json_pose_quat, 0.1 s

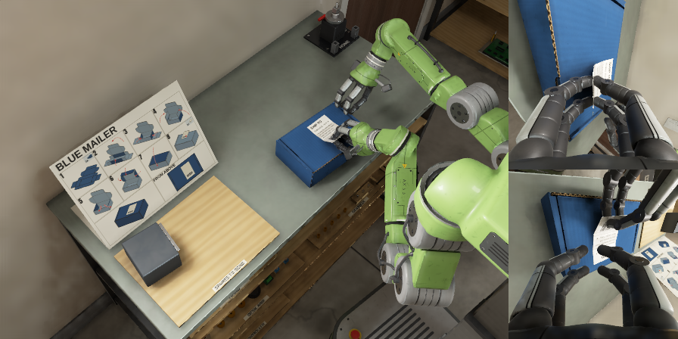R 587 -87 134, -3 59 -81, -3 81 59, 12, tips 18 -15 147, 18 14 146, -18 14 146, -18 -14 147. L 526 -14 108, 76 3 -64, 64 3 77, 0, tips 18 5 146, 18 -6 146, -18 -4 146, -18 6 145. Base. Camera -70 756 1338, 44 -33 -83, -60 -80 0
{"right": {"position": [0.587, -0.087, 0.134], "rotation": [0.008, 0.020, -0.951, -0.308], "gripper": 0.012, "thumb": [0.018, -0.015, 0.147], "index": [0.018, 0.014, 0.146], "middle": [-0.018, 0.014, 0.146], "ring": [-0.018, -0.014, 0.147]}, "left": {"position": [0.526, -0.014, 0.108], "rotation": [0.291, 0.627, 0.655, 0.305], "gripper": 0.000, "thumb": [0.018, 0.005, 0.146], "index": [0.018, -0.006, 0.146], "middle": [-0.018, -0.004, 0.146], "ring": [-0.018, 0.006, 0.145]}, "base": [0.000, 0.000, 0.000]}

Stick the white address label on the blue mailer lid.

{"right": {"position": [0.585, -0.041, 0.125], "gripper": 0.013, "middle": [-0.018, 0.015, 0.146], "ring": [-0.018, -0.014, 0.146]}, "left": {"rotation": [0.291, 0.627, 0.655, 0.306], "thumb": [0.018, -0.018, 0.133], "index": [0.018, 0.023, 0.127], "middle": [-0.018, 0.025, 0.127], "ring": [-0.018, -0.023, 0.127]}}
